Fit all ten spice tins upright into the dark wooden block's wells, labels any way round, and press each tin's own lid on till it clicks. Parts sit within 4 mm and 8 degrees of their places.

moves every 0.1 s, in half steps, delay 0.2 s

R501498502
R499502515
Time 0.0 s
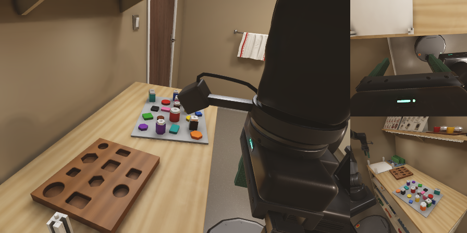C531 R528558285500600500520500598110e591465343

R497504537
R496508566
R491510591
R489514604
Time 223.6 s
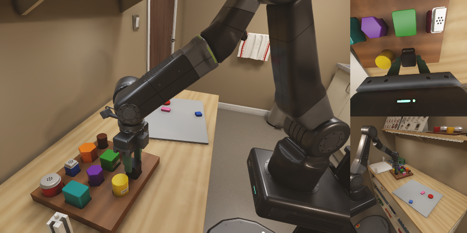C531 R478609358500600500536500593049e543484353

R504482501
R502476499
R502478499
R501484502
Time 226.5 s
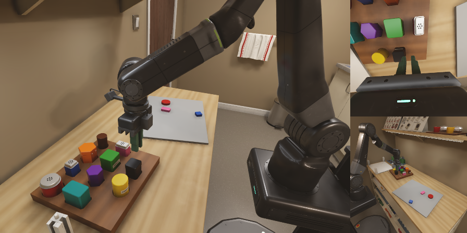C531 R480598369500600500534500594013e549479358

R521508605500496500500
R521508605
R521508605502498499500
R521508605502498499500
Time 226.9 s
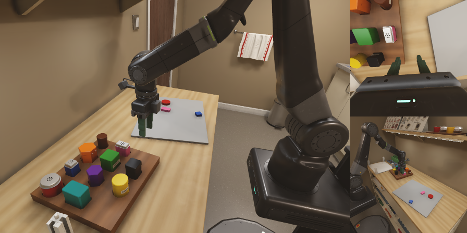C531 R484599393500600499532501595046e550479369

R520508603503496501500
R520508603
R520508603500498500500
R521508605500498500500
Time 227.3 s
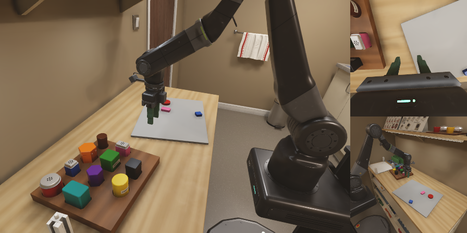C531 R488601416500600500530500595046e549481380

R521508605502498499500
R520508603502496499500
R520510601
R520510603500498500500
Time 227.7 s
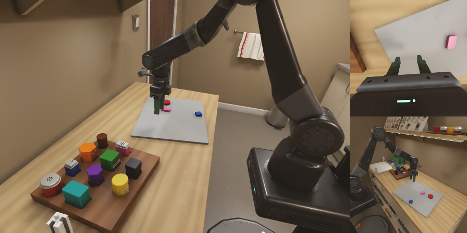C531 R492603440500600500528500596046e548484393

R520512603500498500500
R521516598503498501500
R519522584503498501500
R514526569
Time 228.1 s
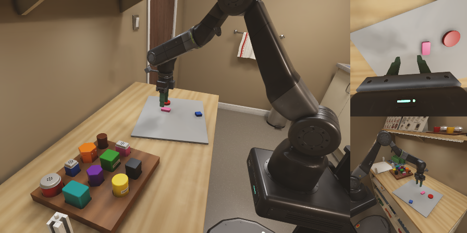C531 R497606463500600499526501596046e546491406

R508528539502498499500
R504526513
R503514501
hold
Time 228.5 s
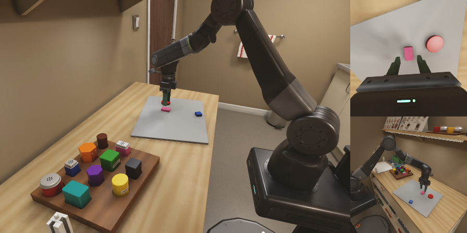C531 R499612476500600500525500597046e545498416

hold
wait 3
R501496496
hold
R501498496
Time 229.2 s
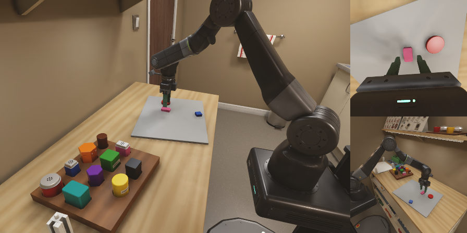C531 R499613476500600500525500597046e545499416

hold
hold
R500516500
R500534500
R500538500
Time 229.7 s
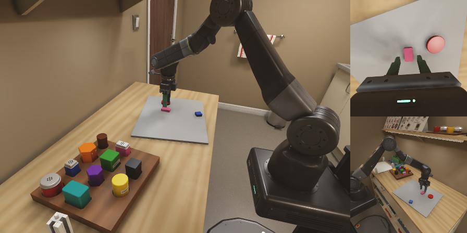C531 R499613475500600500525500597046e545499416

R501530497
R501516497
hold
hold
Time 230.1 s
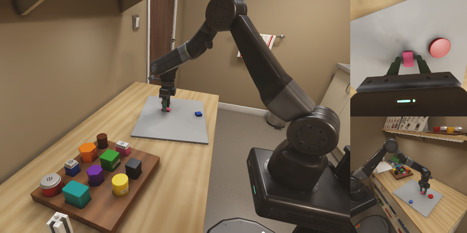C531 R499621476500600500525500597046e542503419

hold
R502498499500500500471
hold
R501498497
hold
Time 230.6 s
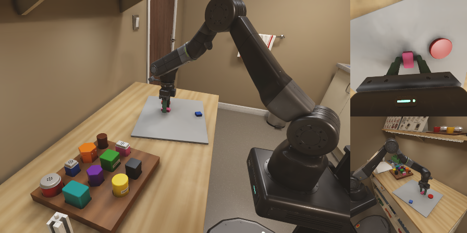C531 R499622476500600500525500597038e542503419

hold
hold
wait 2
R501476497
R500454494
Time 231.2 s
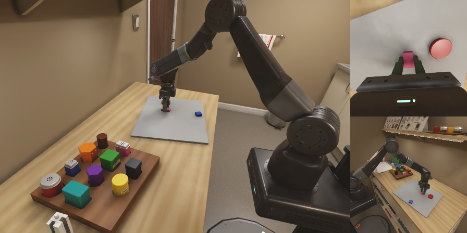C531 R499622476500600500525500597028e542503419

R493440473
R484438449500502500500
R473446423
R466458408500502500500
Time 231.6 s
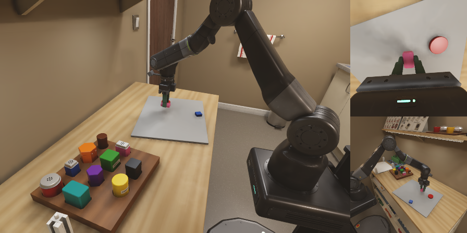C531 R498612472500600500525500597028e544499415

R464470400498504501500
R465476398498504501500
R465478396500504500500
R463478396
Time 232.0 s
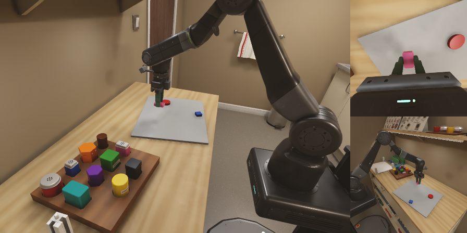C531 R490604452500600500528500596028e545491403

R463480396498502501500
R463480396498504501500
R465480398
R465480398500502500500
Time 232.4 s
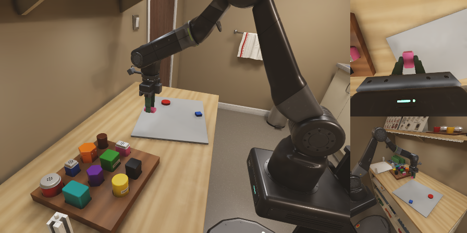C531 R481599429500600500530500595028e544486390

R465480398500504500500
R463482398
R463484398498504501500
R464488400
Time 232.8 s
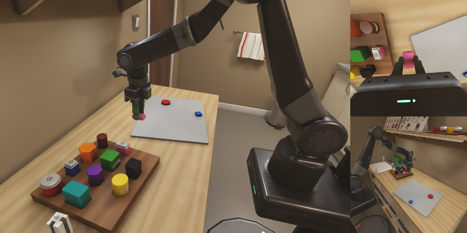C531 R472595404500600501533499595028e543484375

R468498414
R476508430500502500500
R487516458
R496520482
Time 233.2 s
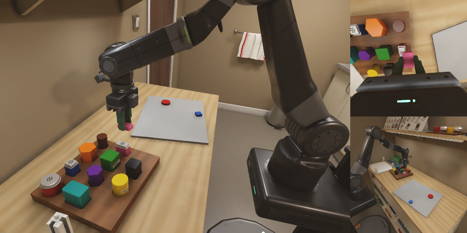C531 R465594386500600500534500594028e541485368

R501514496
hold
hold
hold
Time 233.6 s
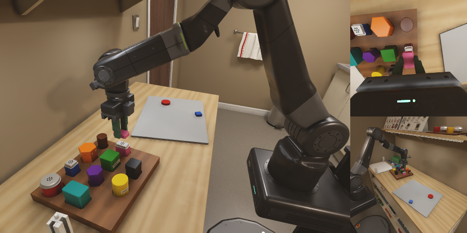C531 R464597382500600500535500594028e538487365

hold
R503500501
R503500503
hold
R503498503
R503498501
hold
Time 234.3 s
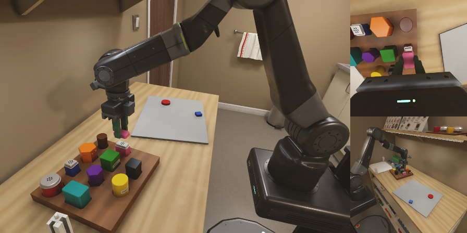C531 R464598382500600500535500594028e538487365

R502502499
R502518499
R502534499
R502538499
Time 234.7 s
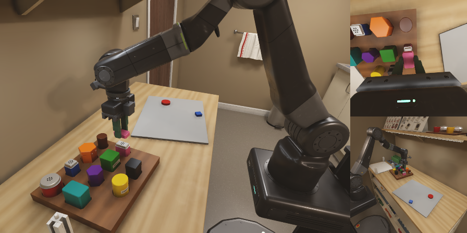C531 R464598382500600500535500594028e538487365

R502536499
R502530499
R502520499
R502510499
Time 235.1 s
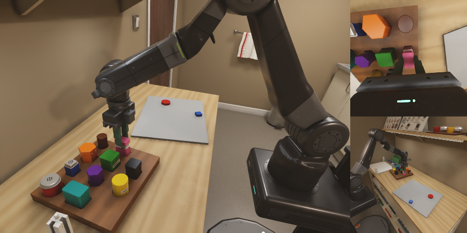C531 R464607382500600500535500594028e534491365

hold
hold
R503504501500500500511
hold
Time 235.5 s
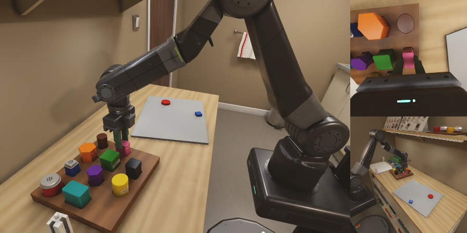C531 R464608382500600500535500594028e533491365

hold
hold
hold
hold
R502490499
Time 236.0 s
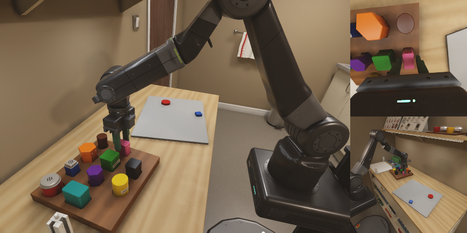C531 R464609382500600500535500594039e533491365

R502480499
R502476499
R502478499
R502484499
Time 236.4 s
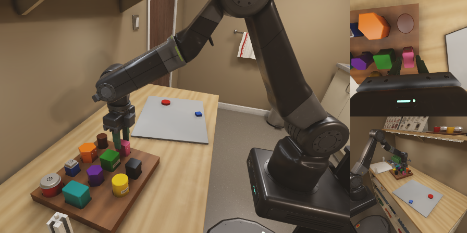C531 R464607382500600500535500594039e534490365

hold
hold
R503500501500500500474
hold
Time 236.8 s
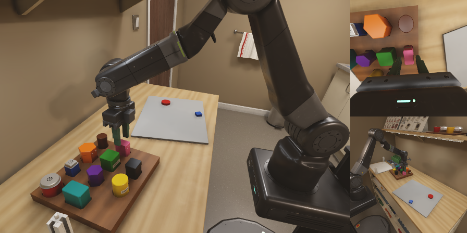C531 R464604382500600500535500594039e536489365

hold
hold
hold
R502506499
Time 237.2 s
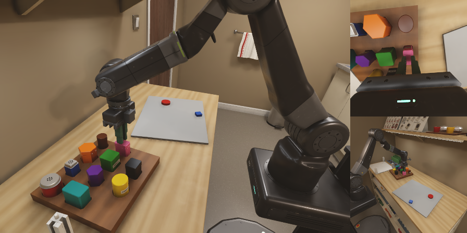C531 R464604382500600500535500594013e536489365

R502514499
R502518499
R503520501
R503526501
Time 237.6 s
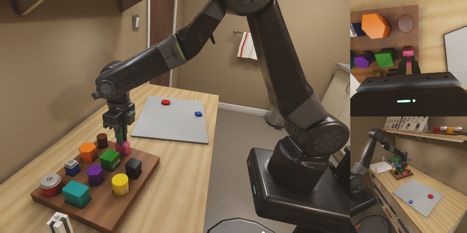C531 R464606382500600500535500594013e535490365

R503532501
hold
hold
R502510499
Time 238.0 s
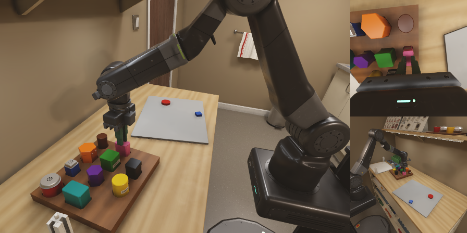C531 R464606382499600500535500594013e534490365

R503490503
R506468519
R512450538
R523460566
R531478589500500500540
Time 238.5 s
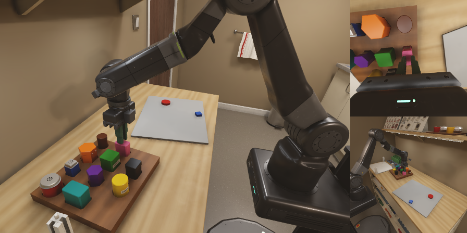C531 R464603384501600500535500594013e536489366

R532494601500500500540
R533502603500500500540
R533506603500500500540
R532508601500498500540
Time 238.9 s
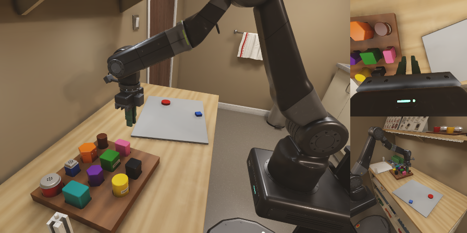C531 R470598402500600500535500594013e540486375

R532508601500498500522
R532508601
R532508601
R532508601
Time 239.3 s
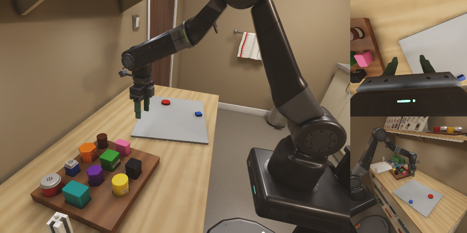C531 R477600424500600499534501594069e541487386

R532508601
R530508600
R532508599503500501500
R532508601
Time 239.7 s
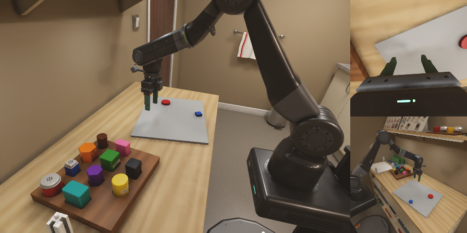C531 R484602447500600499534501594069e542491399

R532508601
R532510599
R531512597
R530516595500498500500
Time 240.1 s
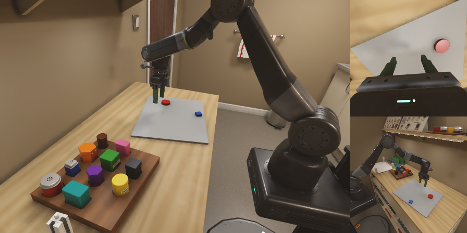C531 R491604473500600500534500594069e544499415

R527522584
R522526569
R515528539
R507524515
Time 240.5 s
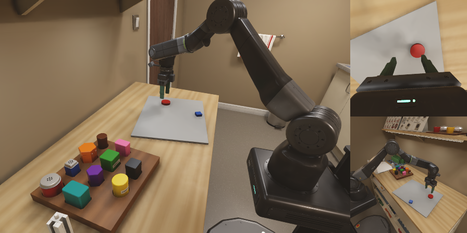C531 R497609493500600499533501594069e544508427

R503514501
hold
hold
hold
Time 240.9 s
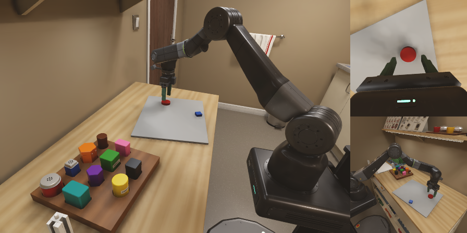C531 R498613497500600499533501595069e543511429

hold
R501498496
R500496494
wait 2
R501498497
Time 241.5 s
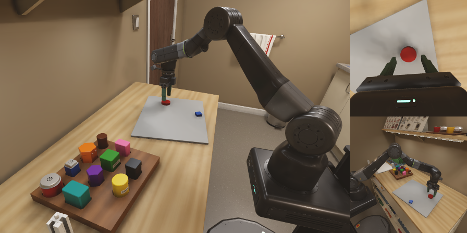C531 R498613497500600500533500594069e543511429

hold
R501502497
R500516500
R501532502
R501536502
R502530499
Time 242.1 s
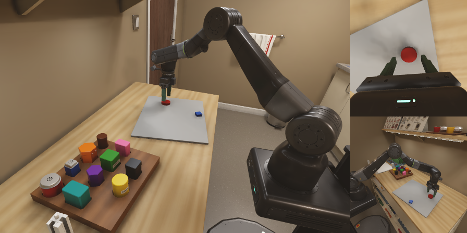C531 R498615497500600500533500594069e543512429

R501516497
hold
hold
hold
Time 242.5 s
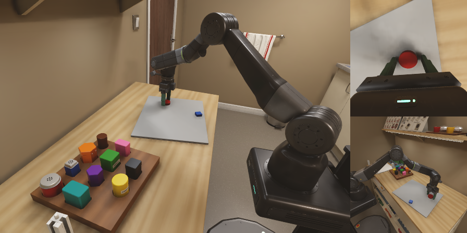C531 R498622497500600500533500594069e542515431

R501498497502500499471
hold
R501496497500500500500
hold
hold
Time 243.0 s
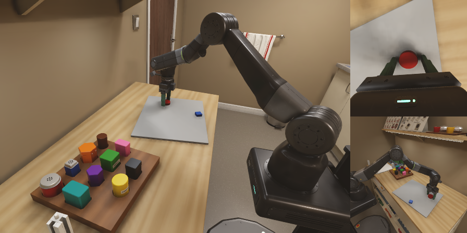C531 R498622497500600500533500594069e541515430

hold
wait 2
R496484487
R489468472
R479462446
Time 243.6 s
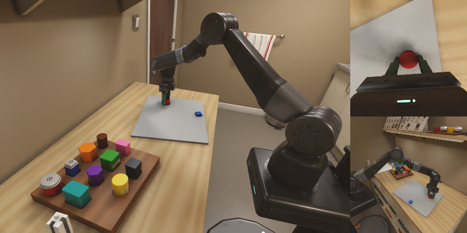C531 R498621497500600500533500594051e542515430

R467464422
R460470408
R459476404
R459482404
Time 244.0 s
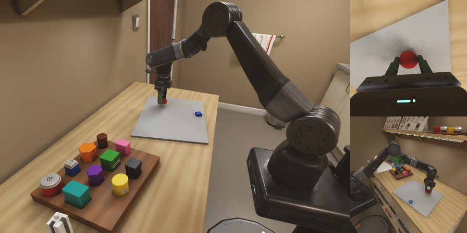C531 R492614484500600500533500594051e541508423

R459482404
R458482402
R456482403
R457484405
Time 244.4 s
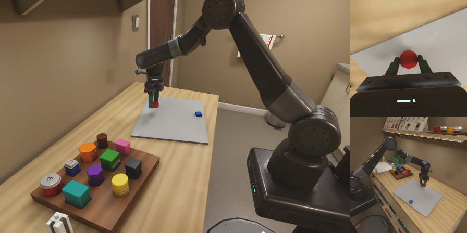C531 R482610463500600500533500594051e538501410

R459484404
R459482404
R456482403
R458484402
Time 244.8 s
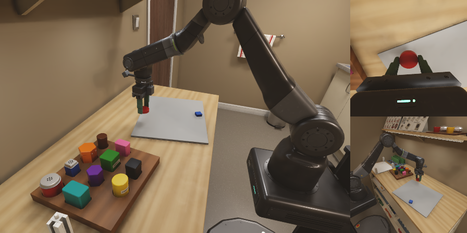C531 R472607441500600500533500594051e535497398

R459484404
R459482404
R457482405
R457484405
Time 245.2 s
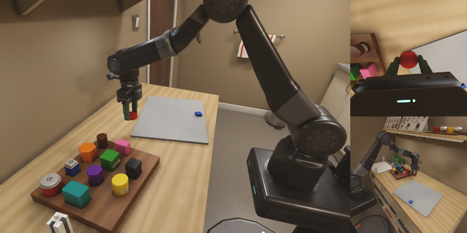C531 R463603420500600500533500594051e533495386

R459484406
R459484406
R457484405
R457484405
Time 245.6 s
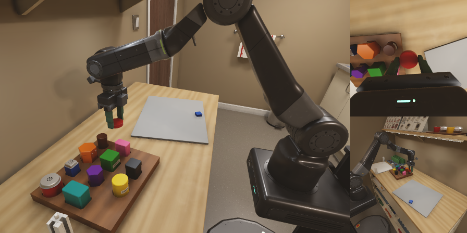C531 R453600399500600500533500594051e530495375

R459482404
R459482406
R457484407
R457484407
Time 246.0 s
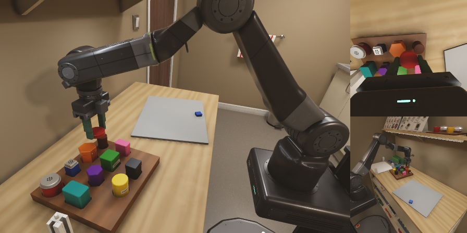C531 R442596375500600500533500594051e525499362

R459486406
R459488406
R460494408
R464502421
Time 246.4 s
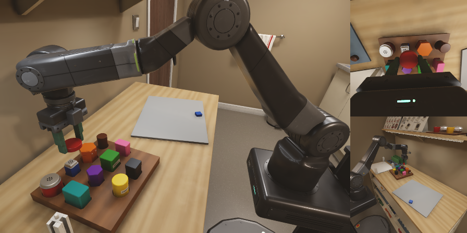C531 R433593356500600500533500594051e522505354

R474510439
R487518464
R496520487
R500512500
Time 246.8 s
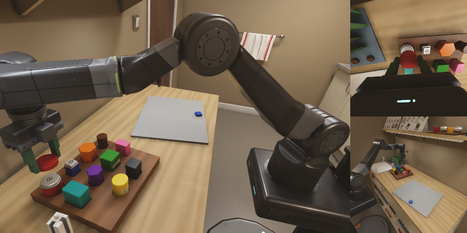C531 R426596340501600500533499595051e516516344

hold
R503498501
hold
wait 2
R503498503
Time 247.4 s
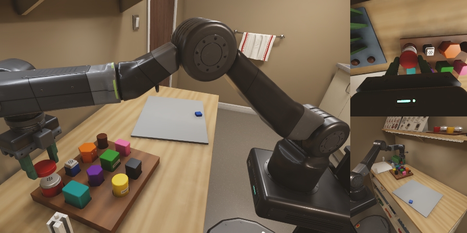C531 R425597339500600500533500594051e516517343

R504498505
R504498505
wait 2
R503516503
R503536503
